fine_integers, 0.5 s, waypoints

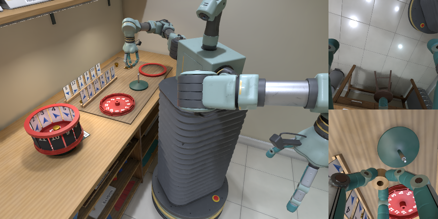R 225 -505 160, 1 -1 -100, -1 100 -1, 20, tips 0 -19 146, 11 6 145, -19 11 146. L 164 587 339, 0 0 -100, 0 -100 0, 142, tips 0 82 147, 71 -41 147, -71 -41 147. Base. Camera 587 713 759, -36 -71 -61, -90 43 3
22495,-50455,15988,-206,31340,-96,1963,0,-1891,14602,1080,610,14538,-1905,1125,14595,16399,58697,33944,-31416,29,48,14210,0,8201,14656,7111,-4103,14652,-7112,-4100,14653,0,0,0

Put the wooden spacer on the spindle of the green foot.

19026,-47161,14530,-1312,31398,-4,463,0,-896,14204,-17,101,13936,-501,219,13888,16398,58717,33936,-31425,36,35,14210,0,8202,14656,7111,-4104,14652,-7113,-4101,14652,20,-4,3
